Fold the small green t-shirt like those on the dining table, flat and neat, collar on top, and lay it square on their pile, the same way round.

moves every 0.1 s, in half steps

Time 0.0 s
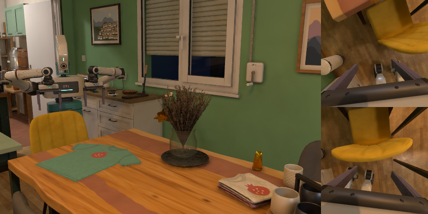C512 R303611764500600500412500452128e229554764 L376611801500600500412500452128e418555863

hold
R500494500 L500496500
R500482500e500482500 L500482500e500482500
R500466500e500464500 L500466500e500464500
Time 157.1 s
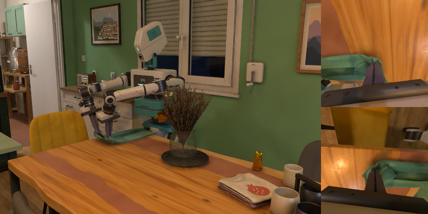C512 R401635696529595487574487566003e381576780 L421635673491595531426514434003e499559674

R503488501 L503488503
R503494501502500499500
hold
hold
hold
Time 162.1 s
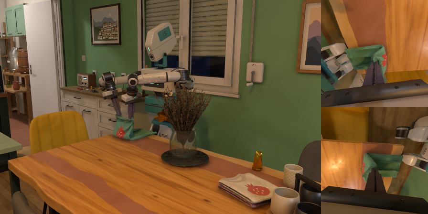C512 R433614725529595487574486566003e396567805 L453614703491595531426514434003e533545691

B490500500
B490500500
B490500500
B491500500
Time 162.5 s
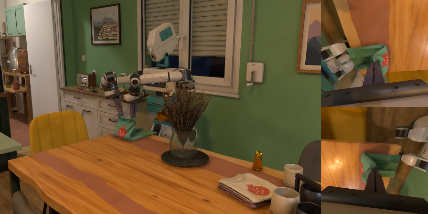C512 R436614729529595487574486566003e399567808 L456614706491595531426514434003e536545694

B492500500
B492500500
B493500500
B493500500
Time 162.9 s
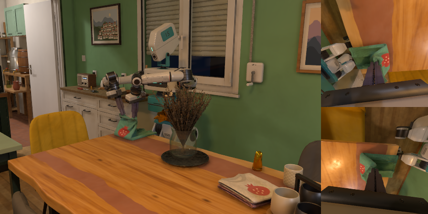C512 R438614731529595487574486566003e401567811 L459614709491595531426514434003e539545697

B494500500
B495500500
B496500501
B497500500
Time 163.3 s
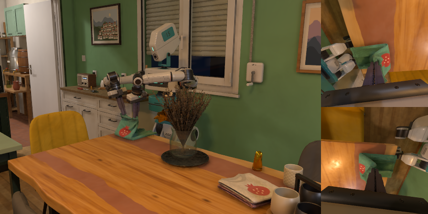C512 R440614733529595487574486566003e403567812 L460614710491595531426514434003e540545699

B497500500
hold
hold
hold
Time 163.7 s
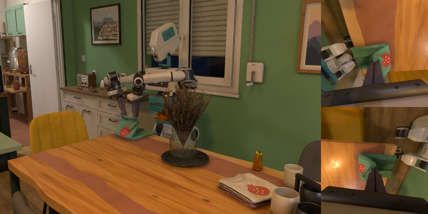C512 R440614733529595487574486566003e403567813 L461614710491595531426514434003e541545699

hold
hold
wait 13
R506496504499500503500 L508496504499500503500
R513492508497500503500 L513492508497500503500
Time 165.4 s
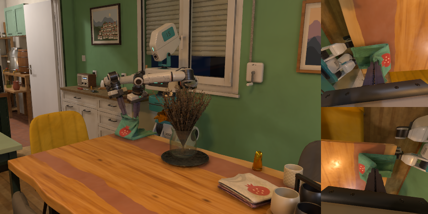C512 R441614733529595487574487566003e403567813 L461614711490595530426514434003e542545699

R519490513495500504500 L518490511496500506500
R520490515495500504500 L521490512496500506500
R521492514496500506500 L521492514496500506500
R523496513496500506500 L522496516496500506500
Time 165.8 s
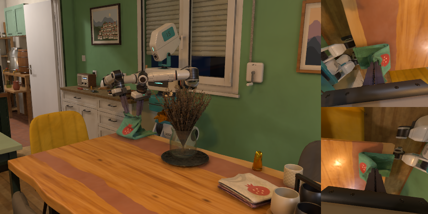C512 R445612736525595483575492566003e402566816 L465612714486595527426508434003e550543698

R525500517496500506500 L525500517496500506500
R525506517496500506500 L526506517496500506500
R525512519496500506500 L527512518496500506500
R525518519496500506500 L525518517496500506500
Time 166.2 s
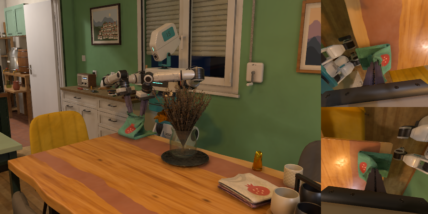C512 R451613740520596479575498566003e401567818 L471613718482596523426502433003e558543698

R525522517496500506500 L523522518496500506500
R525524517496500506500 L523524518496502506500
R520524517496500506500 L522524516496502506500
R518524515495500504500 L520524515496500506500
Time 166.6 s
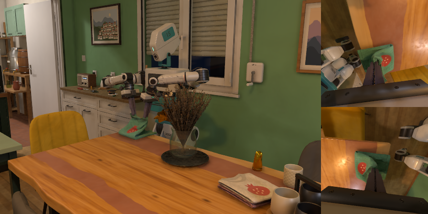C512 R455617744516596476575504566003e400569819 L475617721478596519425496434003e565545698

R517524513495500504500 L517524513497500503500e521500501
R515524514497498505500 L514524512497500503500
R514524510497498505500 L514522510495500504500
R513522508497500503500 L514522510497500503500
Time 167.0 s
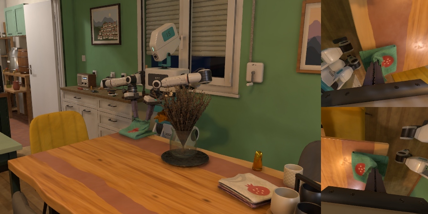C512 R459623747513595473574509566003e400571820 L479623724475595516425491434003e569546698

R509520510497500503500 L509520508497500503500
R507516508497500503500 L506516506497500503500
R503508503 L506510504499500503500
hold
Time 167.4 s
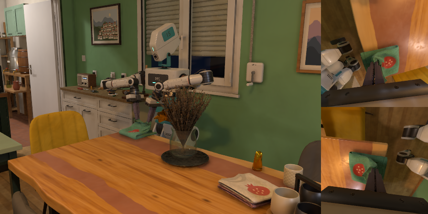C512 R461627749511595470574512566003e400573820 L481627726472595514426488434003e571548698

hold
hold
R500500500
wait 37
R503504503 L503504501
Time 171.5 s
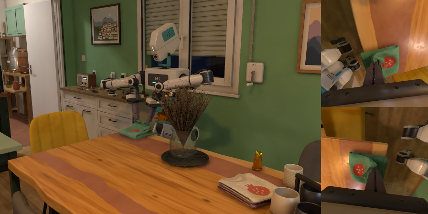C512 R461627749511595471574512566003e400573820 L481627726472595514426488434003e572548698

R506510506499500503500 L504508507499500503500
R507512508 L507512508
R509512510499500503500 L509514510499500503500
R509516510497502503500 L509516510497500503500
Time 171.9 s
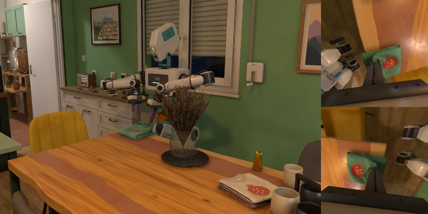C512 R463630750509595469574514566002e400574820 L483630728470595513426486434003e573549698

R509518510497500503500 L509516510497500503500
R509518510497500503500 L509518508
R507518508 L509520508497500503500
R506520506499500503500 L507520508
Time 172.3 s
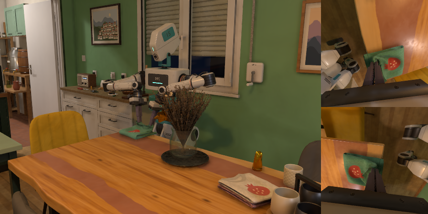C512 R464634752507594467574517565002e400576820 L485634730468594511426482435003e575551698

R506522506499500503500 L507522508499500503500
R506522504498500501500 L508522506
R506522504498500501500 L508520506498500501500
R504522505499500503500 L506520504498500501500
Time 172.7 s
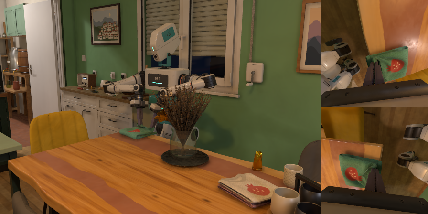C512 R466639754506594466574519565002e401579820 L486639731467594510427481435003e576553698

R503518503499500503500 L503518503499500503500
R503516501499500503500 L503516503
R500514500 L503514503498500501500
R500508500
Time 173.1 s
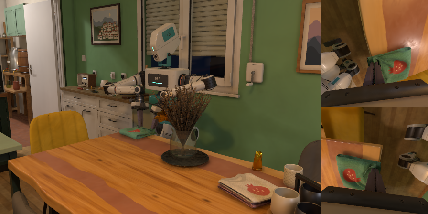C512 R466642754504594465573521565002e402581820 L487642732466594509427479435003e576555698

hold
hold
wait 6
R500500500500500500514 L502500499500500500513
R503500501 L503500501e500494500
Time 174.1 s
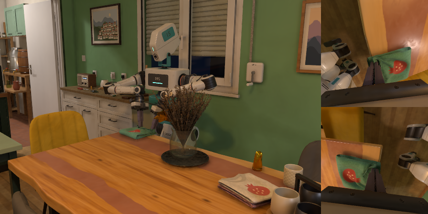C512 R466642754504594465573521565002e402582820 L487642732466594509427479435003e576555698

L503500503
R503500503 L503500501
R503500503 L504502501
R503498501 L504500501
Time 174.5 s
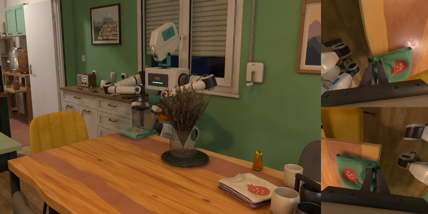C512 R467642754504594465573521565016e402581820 L488642732466594509427479435016e576555698

R503490501499498498500 L503492501502500499500
R501482502501498497500 L501482502503500497500
R500478500503500497500 L500478500503500497500
R499478498504502494500 L498478501504500494500
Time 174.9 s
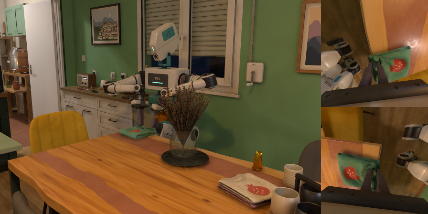C512 R467638755507594467573518566016e401580820 L488638732468594511427482434016e577553698

R499478498506500494500 L499478498504500494500
R497478499506500494500 L499478498506500494500
R497482499506500494500 L497480497506500494500
R494484496506500492500 L495484497506500492500
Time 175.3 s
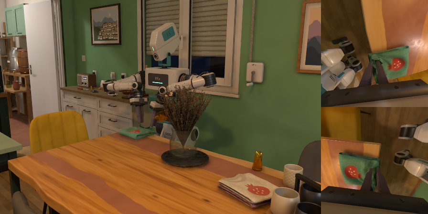C512 R467634754512595472574511566016e401577820 L488633732473595515426489434016e575551698

R492484494506500492500 L492486494506500492500
R491486492506500492500 L491486492506500494500
R491490490506500494500 L491490490506500494500
R491490490504500494500 L489492491506500494500
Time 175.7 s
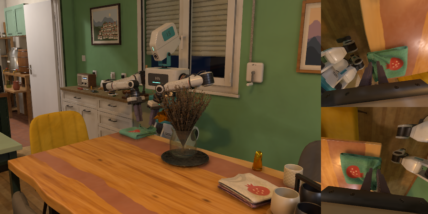C512 R465631752517596476575503567016e400576821 L486631730478595520425496433016e572550698

R491494490504500494500 L489494491504500494500
R491498492 L491496492503500495500
R494498496501500497500 Le490492501
hold
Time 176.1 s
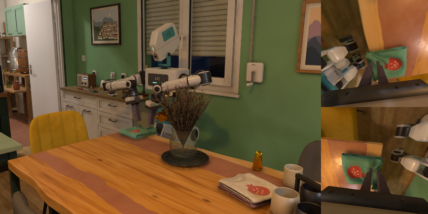C512 R463630751520596478575500566016e400576821 L484630729481596522425500434016e568548697

R500500500
hold
hold
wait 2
R496500495503500497500 L494502494503500497500
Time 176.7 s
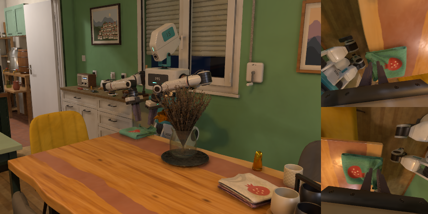C512 R463630751520595478575500566016e400576821 L484630729480596522425500434016e569548697

R492500488506500494500 L489502487506500494500
R487500485508500493500 L486500483508500491500
R487500485508500491500 L484500484508500491500
R486502483508500491500 L485500486507500489500
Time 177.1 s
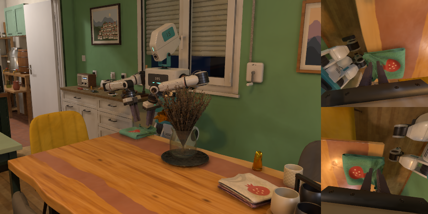C512 R461630748525595483574492566016e401577820 L481630725486595527426508434016e563549697

R486504482510500491500 L484502484509500489500
R486502483511500488500 L484502482509500489500
R487502485511500488500 L486502483508500487500
R489504487511500488500 L487502487510500486500
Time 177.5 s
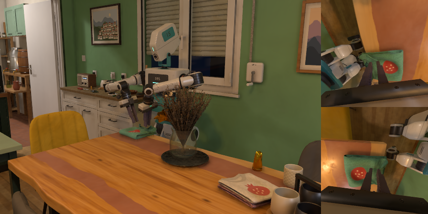C512 R458631744533594491573480565016e402578817 L478630722495594534427520435016e554550696

R492504490511500488500 L490504489510500486500
R496504493511500488500 L496504493510500486500
R499504496511500488500 L497504499509500489500
R500508500 L497508499504500494500
